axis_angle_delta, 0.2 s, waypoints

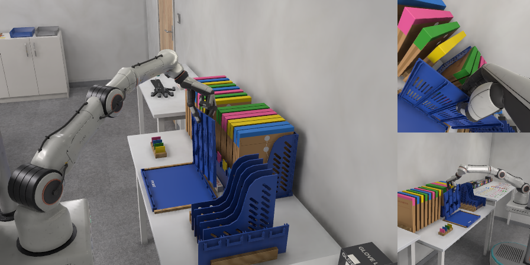R 701 480 303, 1 -29 -96, 100 -1 2, 6, tips 21 50 176, 33 78 178, 9 78 177, -14 61 79, -31 60 72. Base. Camera 229 -1006 958, 26 87 -42, 96 -29 0

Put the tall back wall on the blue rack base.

position: 0.7 0.3 0.0; rotation: -0.75 -0.66 -0.07 0.1; gripper: 0.0; thumb: 0.1 1.9 -0.6; index: -0.2 -0.8 -0.3; middle: -0.1 -1.2 -0.6; ring: 0.0 0.0 0.0; little: 0.1 0.0 0.0
base: 0.0 0.0 0.0
